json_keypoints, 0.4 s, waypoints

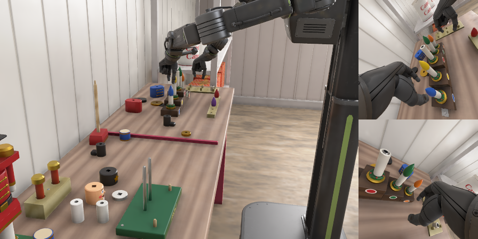R 474 -293 125, 1 -1 -100, 83 -55 1, 23, tips 12 15 104, 13 65 105, 5 37 62, -8 33 54, -18 33 48. L 562 -69 154, 0 0 -100, -55 84 0, 22, tips 13 -15 105, 13 -63 105, 5 -36 62, -8 -34 55, -18 -32 50. Base. Camera 249 1355 507, 18 -92 -34, -98 -19 1
{"right": {"points": [472.5, -292.2, 244.7, 455.7, -281.2, 124.5, 491.8, -305.1, 125.0], "thumb": [12.4, 14.7, 104.3], "index": [12.6, 64.6, 104.9], "middle": [5.0, 36.7, 61.9], "ring": [-8.5, 33.4, 54.0], "little": [-17.8, 32.6, 48.4]}, "left": {"points": [561.7, -69.0, 273.9, 550.3, -51.8, 153.8, 573.4, -87.0, 153.9], "thumb": [12.9, -14.9, 104.6], "index": [12.6, -62.9, 105.5], "middle": [5.4, -36.2, 62.1], "ring": [-7.9, -33.6, 54.8], "little": [-18.3, -32.4, 49.5]}, "base": [0.0, 0.0, 0.000]}

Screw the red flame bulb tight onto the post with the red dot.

{"right": {"points": [393.1, -315.7, 188.5, 373.0, -308.5, 68.5, 413.4, -323.4, 68.6], "thumb": [12.6, 14.9, 104.4], "index": [12.6, 64.3, 104.7], "middle": [4.7, 37.0, 62.3], "ring": [-8.8, 33.5, 54.5], "little": [-17.6, 32.7, 49.5]}, "left": {"points": [562.1, -68.8, 283.9, 550.4, -51.5, 163.9, 573.5, -86.8, 164.0], "thumb": [12.5, -15.2, 104.6], "middle": [5.4, -36.3, 62.4], "ring": [-7.9, -33.6, 55.1], "little": [-18.2, -32.4, 49.8]}, "base": [0.0, 0.1, 0.000]}
